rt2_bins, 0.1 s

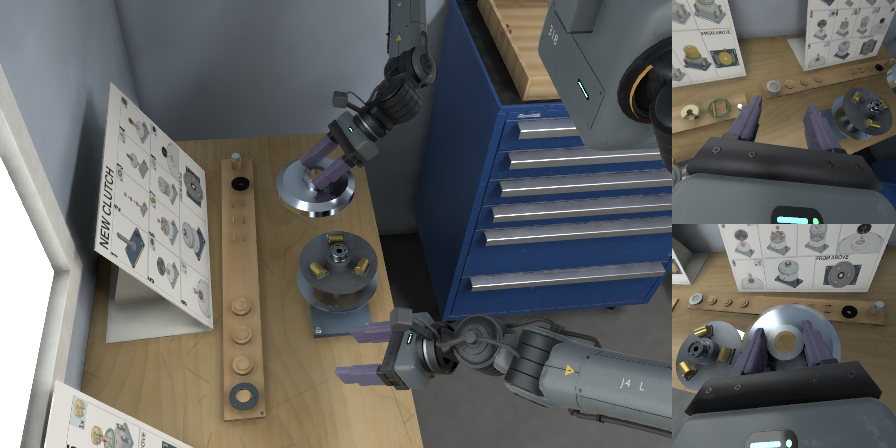R 446 -142 168, 76 24 -60, 30 -95 0, 50. L 423 287 214, 75 -33 -57, -41 -91 0, 60. Base. Camera 526 782 1073, -9 -65 -75, -99 10 3

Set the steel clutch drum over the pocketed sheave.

0 125 146 135 128 128 137 137 128 128 128 128 128 128 92 128 128 128
